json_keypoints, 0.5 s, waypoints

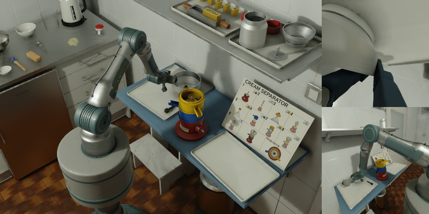R 651 387 71, 69 42 -59, -52 85 0, 1. Base. Camera -201 -1200 1449, 32 67 -67, 89 -46 -4
{"arm": {"points": [568.2, 336.7, 142.2, 656.3, 378.0, 71.2, 645.2, 396.1, 71.1]}, "base": [0.0, 0.0, 0.000]}

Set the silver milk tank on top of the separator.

{"arm": {"points": [527.0, 269.9, 311.4, 617.1, 306.7, 240.5, 607.5, 324.6, 240.4]}, "base": [0.1, -0.1, 0.000]}
